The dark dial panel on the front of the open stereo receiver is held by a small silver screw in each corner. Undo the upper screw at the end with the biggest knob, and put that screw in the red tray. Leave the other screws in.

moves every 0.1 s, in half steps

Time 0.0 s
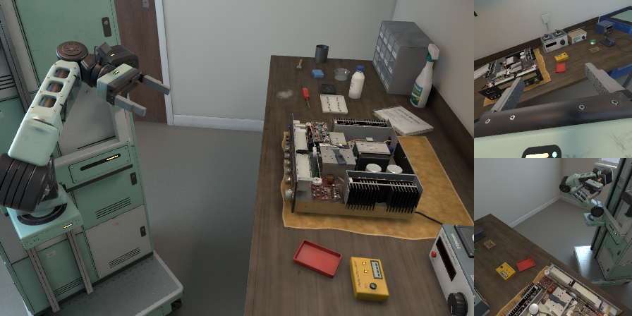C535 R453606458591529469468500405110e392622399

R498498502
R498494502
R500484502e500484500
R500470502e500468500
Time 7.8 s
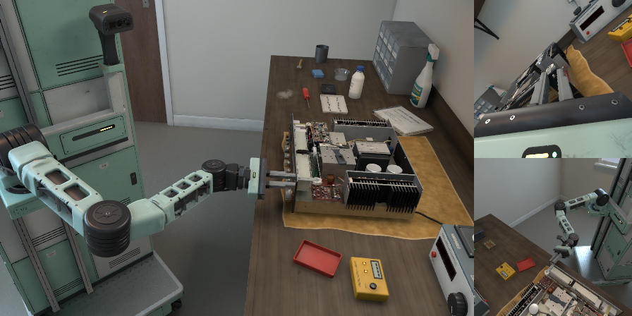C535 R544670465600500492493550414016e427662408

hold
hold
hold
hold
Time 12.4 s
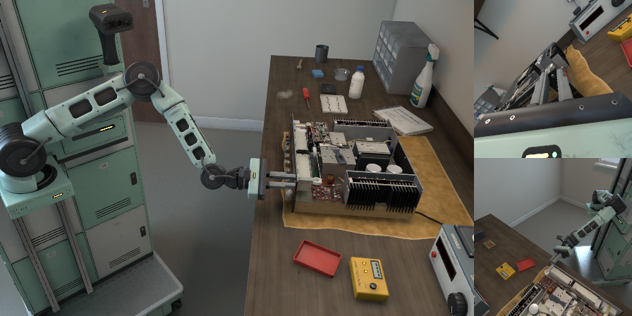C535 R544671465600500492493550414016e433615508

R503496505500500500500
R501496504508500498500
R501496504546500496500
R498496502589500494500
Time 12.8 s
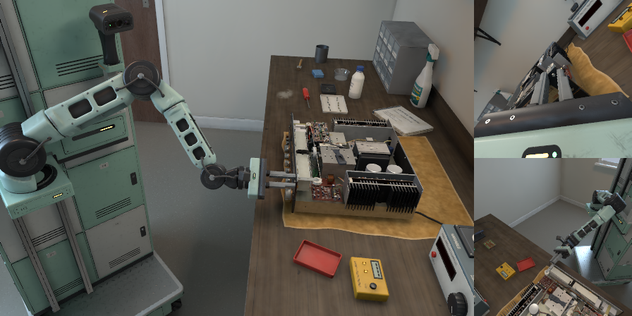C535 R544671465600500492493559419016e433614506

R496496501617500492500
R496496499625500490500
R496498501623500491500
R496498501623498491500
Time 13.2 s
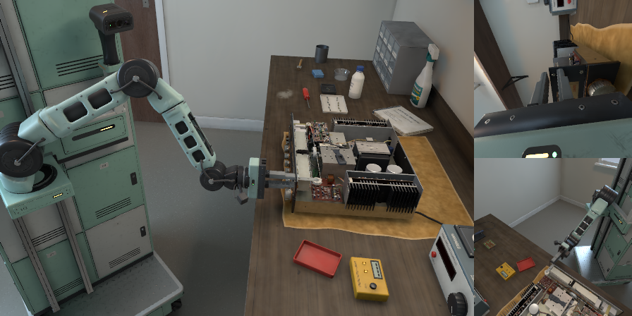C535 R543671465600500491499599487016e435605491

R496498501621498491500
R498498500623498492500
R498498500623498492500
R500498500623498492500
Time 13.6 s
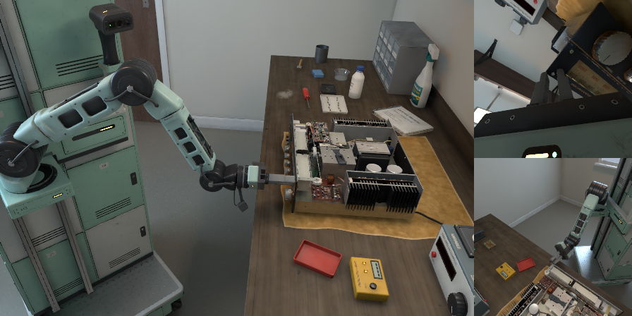C535 R543671465600500492506569572016e436600476

R498498500623500492500
R498498500621500491500
R498498500621500491500
R500500500623498491500
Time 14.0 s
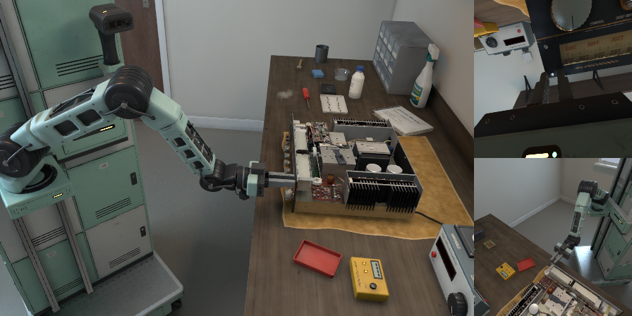C535 R543670465600500491509493599016e436601461

R500498502623498491500
R498498500623498491500
R498498502623498491500
R498500500623498491500
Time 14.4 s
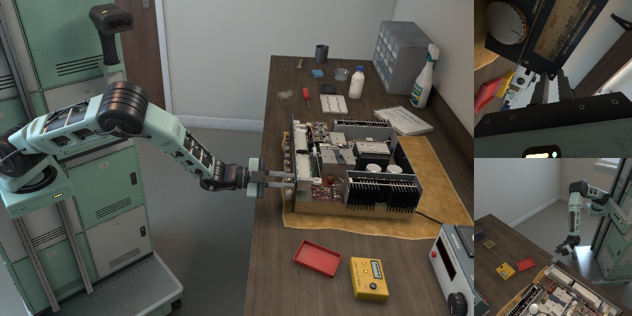C535 R543671465600500492506428569016e436605446

R498498500623500491500
R498498500623500492500
R498498502623498491500
R498498500623498491500
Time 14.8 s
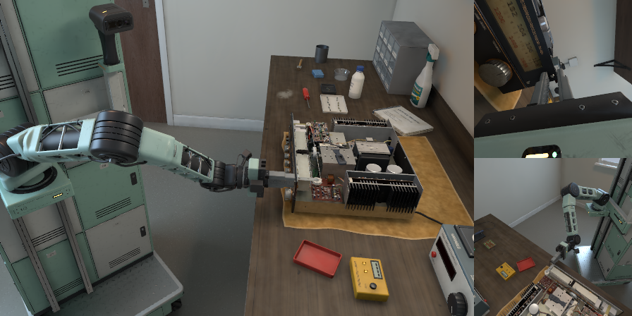C535 R543671466600500492499402482016e434614430

R498498500623500491500
R498498502623500491500
R500500502623500491500
R500498500623498491500
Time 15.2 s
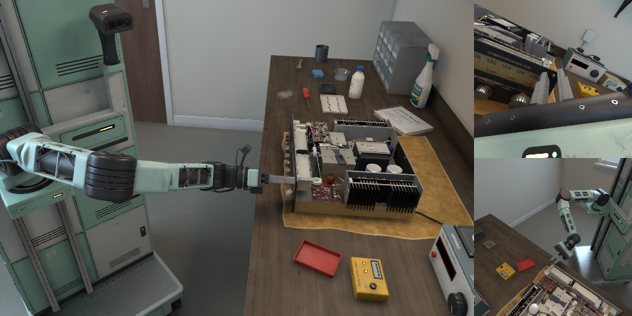C535 R543671466600501492493448415016e432630416

R500498500621500489500
R498498502621500489500
R500500502621500491500e482616475
R500498500615500490500
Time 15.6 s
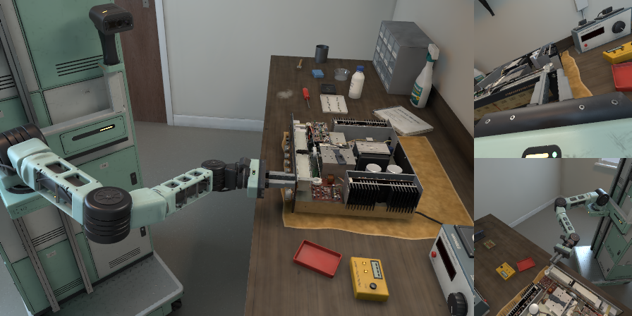C535 R543670465600501492492528404016e429652409

R500498500576500493500
R498498502532500497500
hold
hold
R498500502
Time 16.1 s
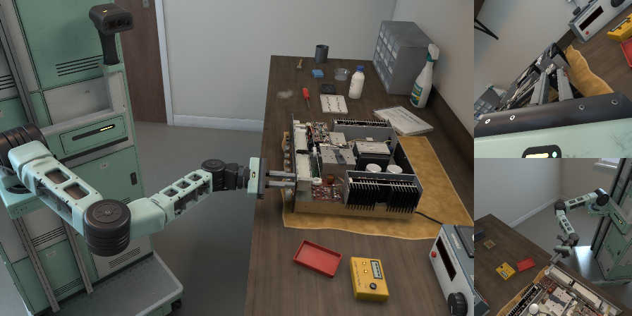C535 R543670465600500492493550414016e427661408

hold
hold
R498500502
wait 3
R500498502500500500484
hold
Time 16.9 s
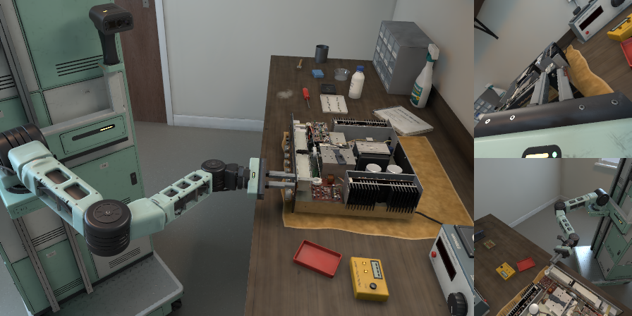C535 R543671465600500492493550414016e427662408

hold
hold
hold
hold
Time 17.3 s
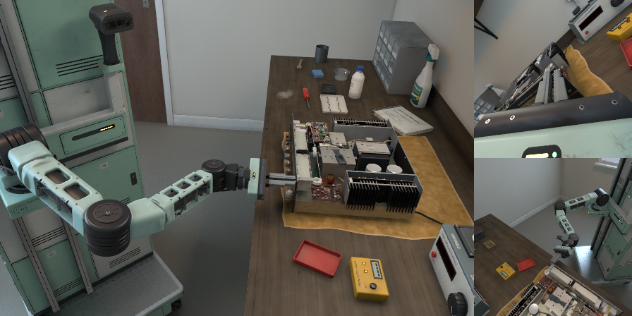C535 R543671465600501492492550414005e427662408

R499498504475498499500
R499498504431498503500
R499498504393500508500
R499498504377500509500
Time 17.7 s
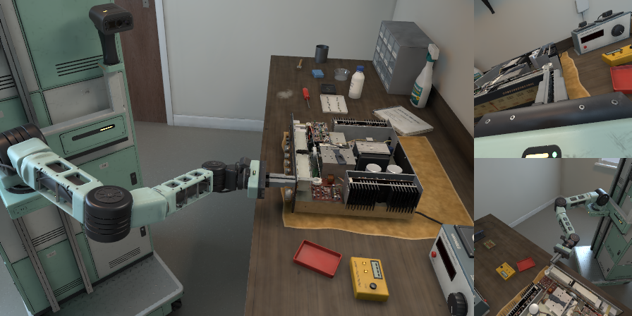C535 R543671465600500491491503400005e429651409

R499498504375498510500
R499498504375498510500
R499498504375500510500
R499498504377500509500
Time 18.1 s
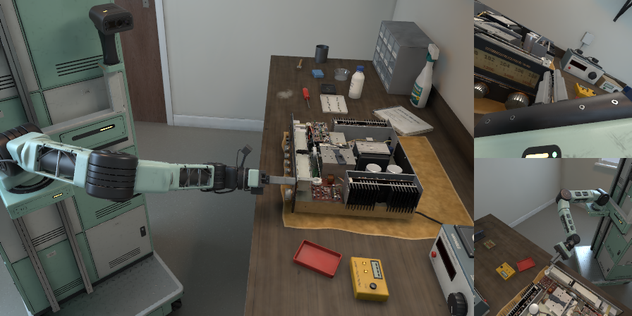C535 R543671465600500492494428431005e433629417

R499496504375498510500
R499496504375498510500
R499496504373500508500
R499496504375500508500
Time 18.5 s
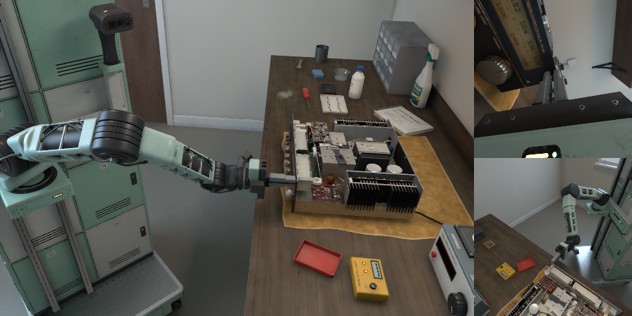C535 R543671465600500492500400507005e435614431

R499496504375500510500
R499496504375500510500
R498496502375500508500
R499496504375498508500
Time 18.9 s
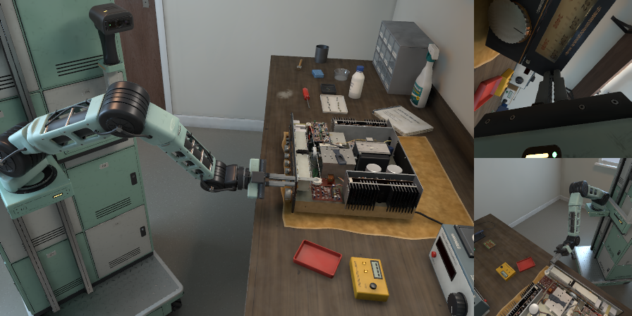C535 R543671465600500492506438578005e436605446

R499496504375500510500
R499496504375500510500
R499496504375500508500
R499496504375498508500
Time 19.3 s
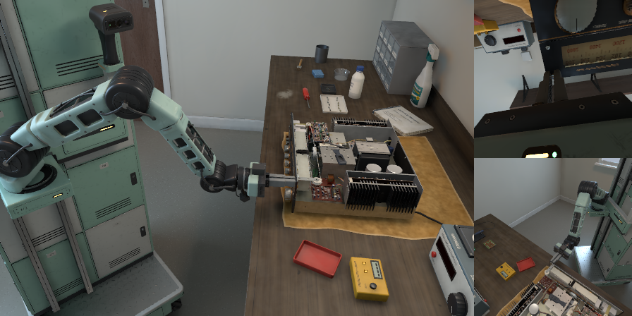C535 R543671465600500492508507599005e436601461

R499496504375500508500
R499496504377500508500e495502585
R499496504375500508500
R499496504375500508500
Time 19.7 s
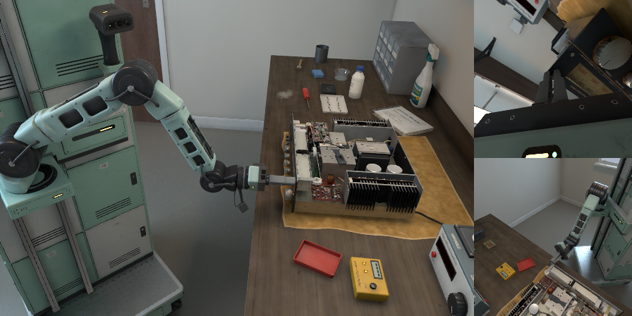C535 R543671465600500492504585553005e436601477

R499496504375500508500
R499496504375500508500
R499496504375500508500
R499496504375500508500
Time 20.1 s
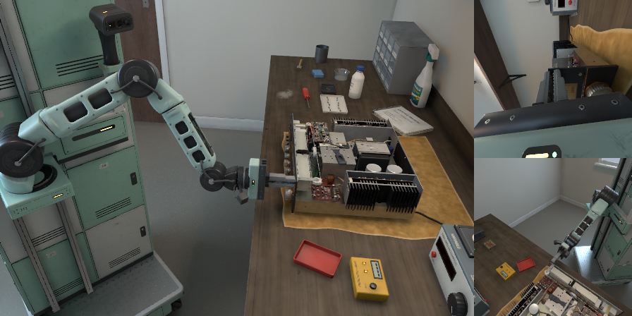C535 R543671465600500492498596473005e435605492

R499496504375500508500
R499496504375500508500
R499496504401498506500
R499496504444498505500
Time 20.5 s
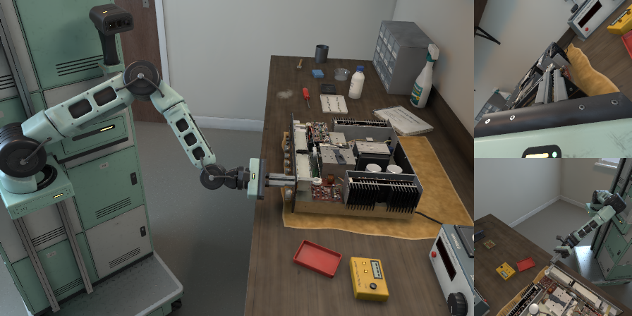C535 R543671465600500492493557418005e433614507

hold
R499496504496500499500
hold
hold
R499496504500498500511
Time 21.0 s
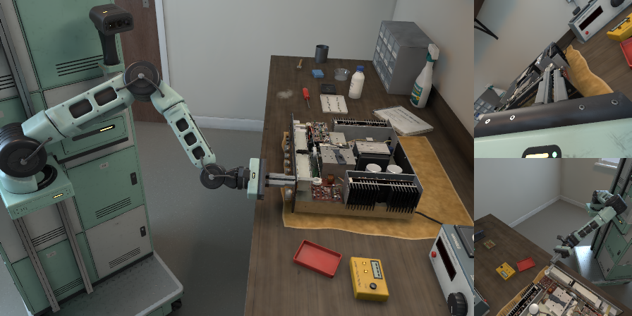C535 R543671465600500492493550414005e432615509

hold
hold
hold
hold
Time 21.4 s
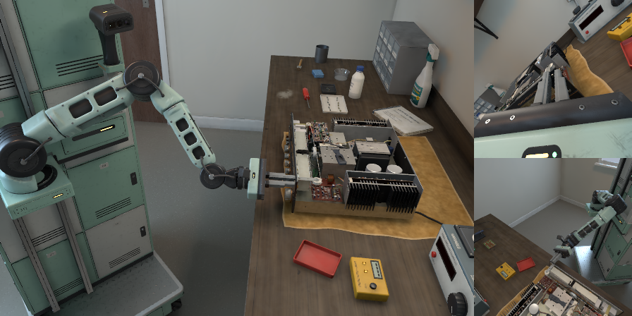C535 R543671465600500492493550414016e432615508

hold
R500498500508500498500
R498500500546500496500
R498500500589500494500
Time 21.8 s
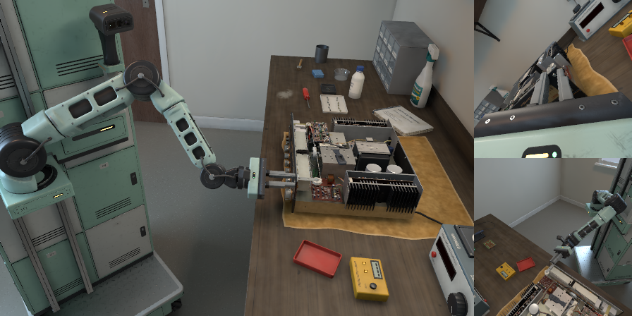C535 R543671466600500492494554416016e433614507

R498498498615500492500
R498496500623500491500
R498496500623500492500
R498496500623498492500
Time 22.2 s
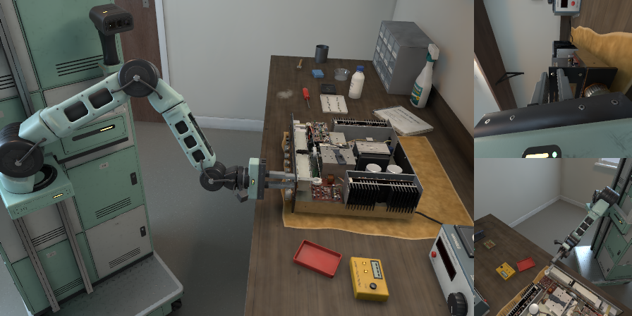C535 R543671466600500492499599486016e435605492

R500498500623498492500
R500498500621500491500
R498498500623500491500
R498498500623500491500
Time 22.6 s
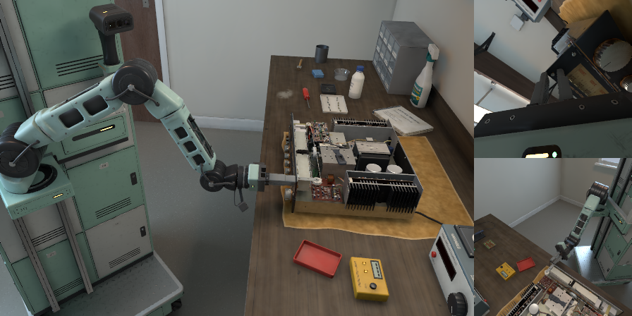C535 R543671465600500492505583556016e436601476

R498500500623498492500
R498498502623498492500
R498498500621498491500
R498498500623498491500
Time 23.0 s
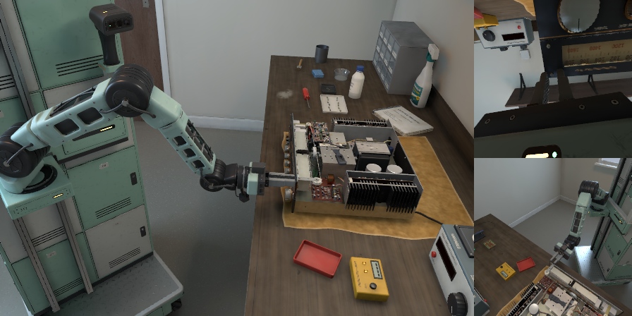C535 R543671466600500492508503600016e436601461

R500500500623498491500
R500498500623500491500
R498498502621500491500
R498498502623498491500
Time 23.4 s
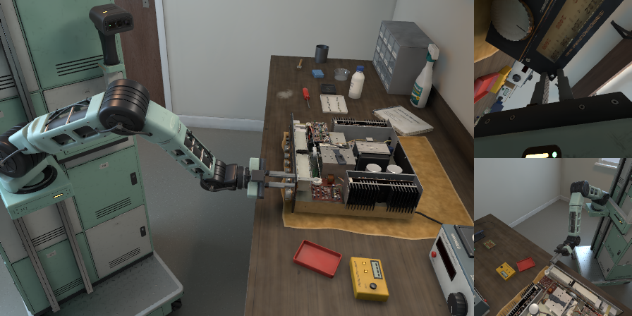C535 R543671465600500492506435576016e436605446

R498498500623498491500
R500498500623498491500
R498498502621498491500
R498500500621498491500
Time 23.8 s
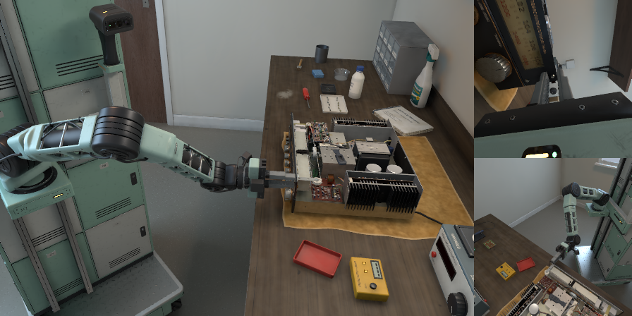C535 R543671466600500492499400492016e435614430

R498500500623500491500
R498498500623500491500
R498498502623500491500
R498498500623498491500e485594444
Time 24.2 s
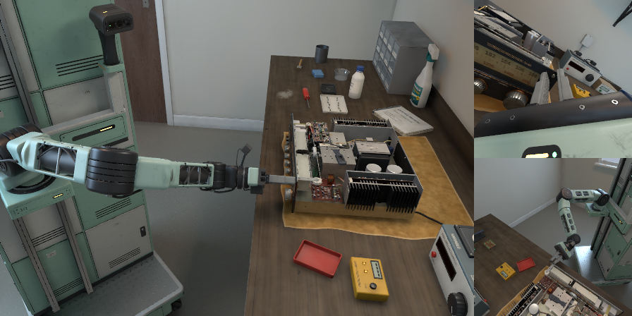C535 R543671466600500492494439421016e432630417

R500498502623498491500
R500498502623500491500
R500500502621500491500
R500498500615500490500
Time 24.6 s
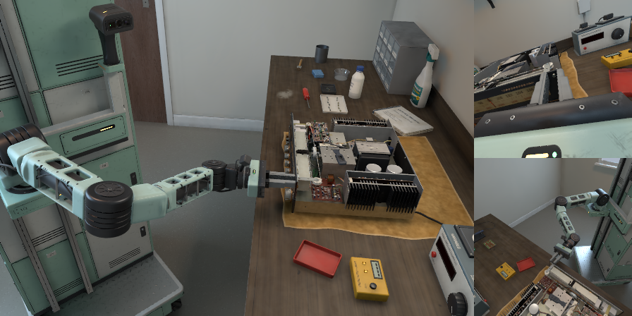C535 R543671466600501492492508401016e429651409

R500498500574500493500
R500498500532500497500
R498498502
hold
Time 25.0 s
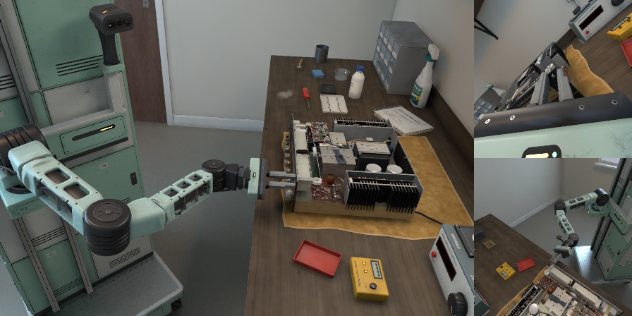C535 R544671465600500492493550414016e427661408

hold
R498498502500500498484
hold
hold
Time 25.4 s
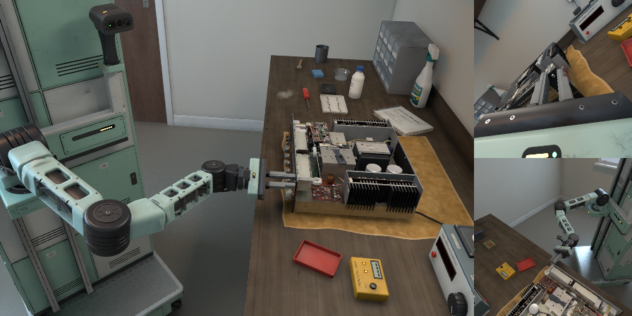C535 R543671465600500492493550414016e427662408

R498498502498500500500
hold
hold
hold
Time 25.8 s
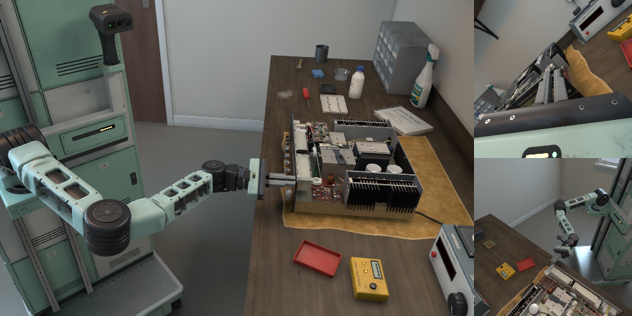C535 R543671465600500492493550414005e427661408

hold
R499498504476500501500
R499498504431500505500
R499498504393500508500
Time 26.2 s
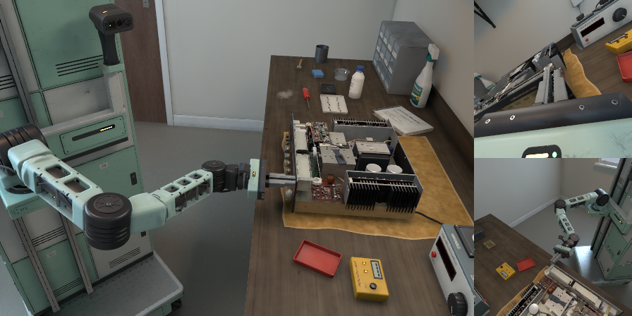C535 R543671465600500492492533406005e428656408

R499498504377500509500
R499498504375498510500
R499498504375498510500
R499498504375498510500
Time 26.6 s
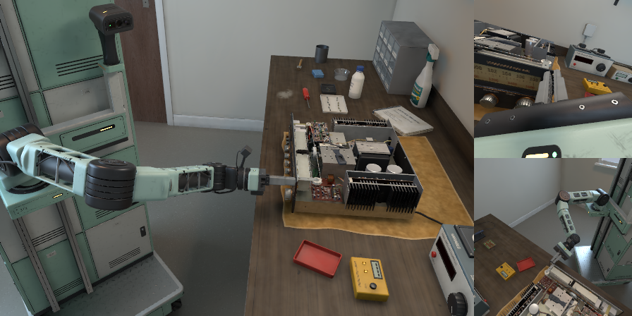C535 R543671465600500492493453412005e432634414

R499498504375500508500
R499498504375500508500
R499496504375500510500
R499496504377500509500
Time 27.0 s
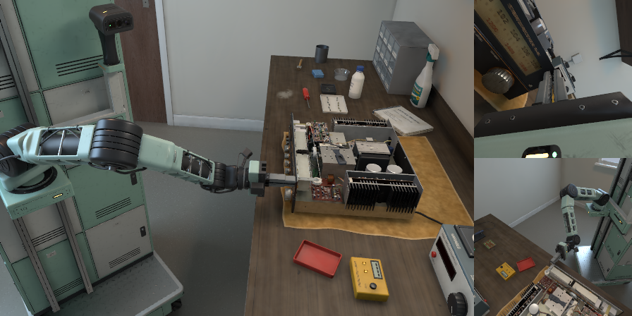C535 R543671465600500492499401486005e434617428

R498496502377500509500
R498496502375500508500
R498496502375500508500
R498496502375500508500
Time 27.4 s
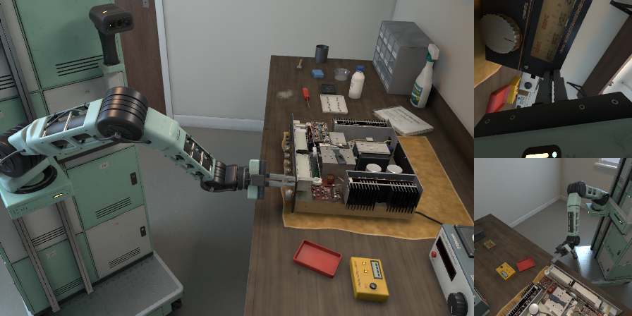C535 R543671465600500492505423564005e436607443

R499496504375500510500
R499496504375500510500
R501496504375500508500
R499496504375500508500
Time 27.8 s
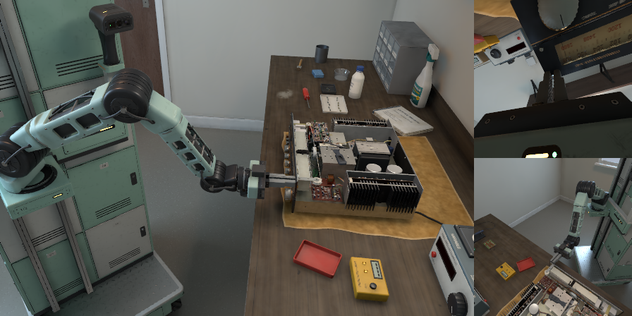C535 R543671465600500492508497600005e436602458

R499496504375500508500
R499496504377500508500
R499496504375500508500
R499496504375500508500e495506585
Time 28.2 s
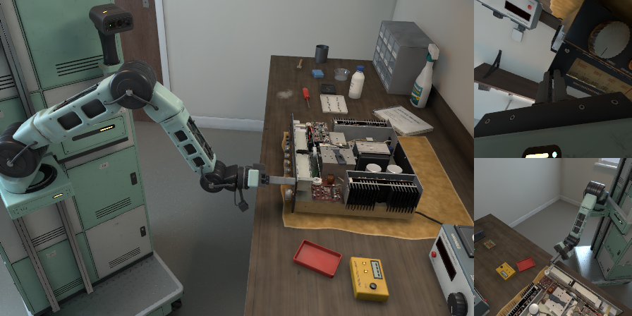C535 R543671465600500492506571570005e436601473

R499496504375500508500
R499496504373500508500
R501496504375500508500
R501496504375500508500
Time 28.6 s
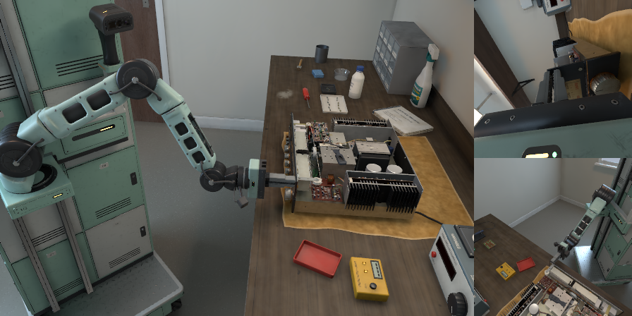C535 R543671465600500492500600504005e435604489

R499496504375498508500
R499496504375500508500
R499496504375500508500
R499496504399500507500
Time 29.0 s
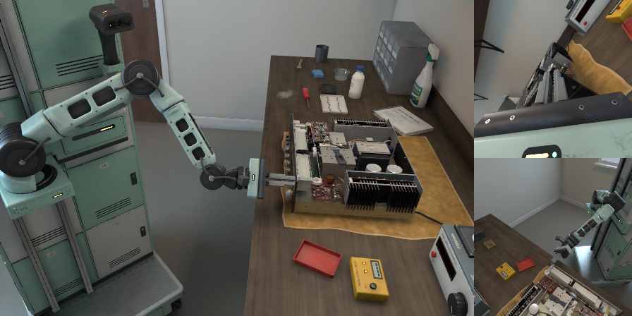C535 R543671465600500491493562422005e433612504

R499496504445498502500
hold
hold
R501496504500500500511
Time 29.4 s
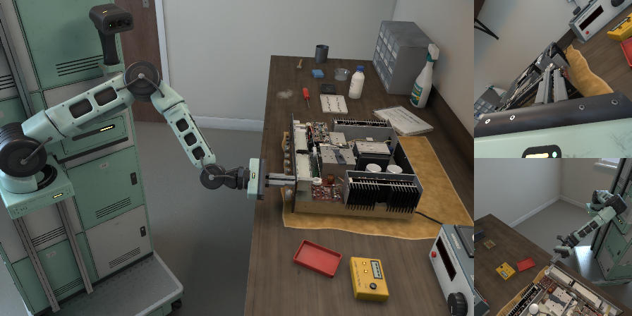C535 R543671465600500492493550414005e433615508

hold
hold
hold
R498498500506500499500
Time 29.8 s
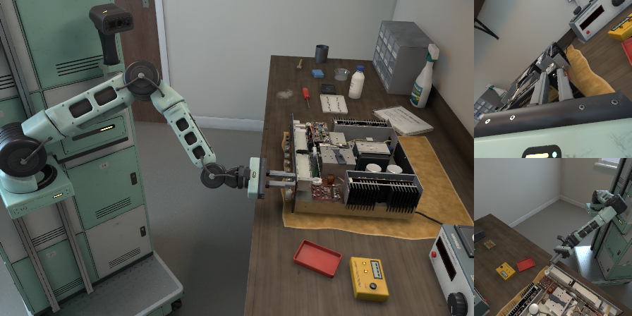C535 R544671466600500492493550414016e432615509

R496500501546500496500
R496500501589500494500
R498498498617500492500
R498496500623498491500
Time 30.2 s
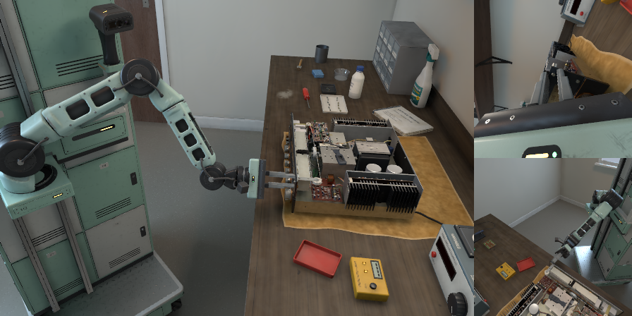C535 R543671465600500492496590457016e434609500

R498498500623498491500
R498498500623498492500
R500498500621500493500
R500496500623500492500
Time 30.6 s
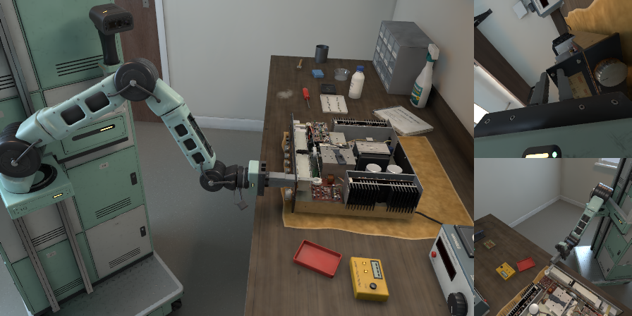C535 R543671465600500491503593538016e435602484

R498498502623498491500
R498496500623498491500
R498500500623498492500
R500498500623498492500
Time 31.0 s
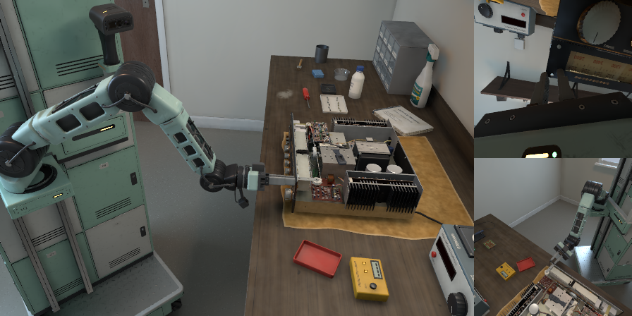C535 R543671466600500492507533594016e436600469

R500498500623500491500
R498498500621500491500
R498500500623498491500
R498498500623498491500
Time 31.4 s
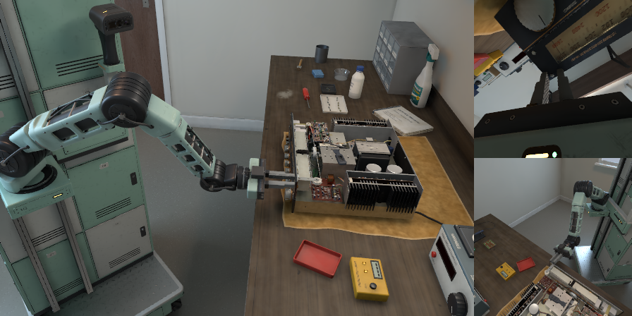C535 R543671465600500492507452588016e436602454

R498498502623498491500
R498498502621498491500
R498500500621498491500
R500498500621500491500
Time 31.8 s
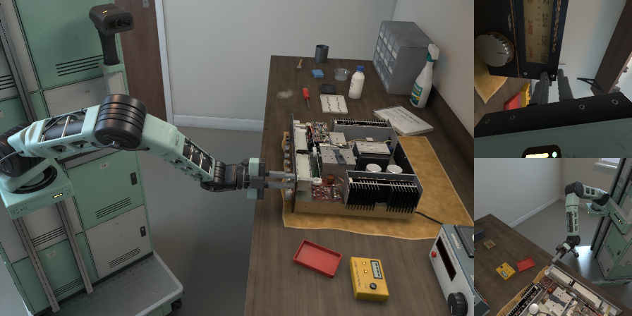C535 R543671466600500492503406533016e435609438

R500498500623500492500
R498498502623498491500
R498498500623498491500e489570427
R498500500623500491500
